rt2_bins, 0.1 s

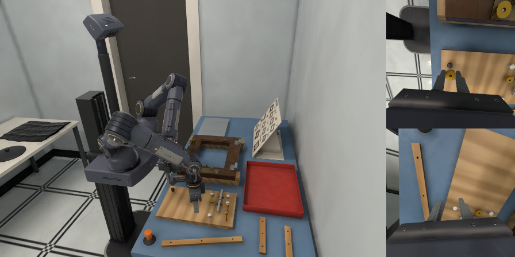R 475 -308 108, 1 0 -100, -34 94 0, 39. L 312 -144 97, 0 0 -100, 100 -2 0, 24. Base. Camera 705 -1111 907, -24 86 -45, 97 24 -5

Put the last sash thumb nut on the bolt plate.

0 135 145 122 129 128 125 164 128 146 129 128 128 140 227 128 128 128
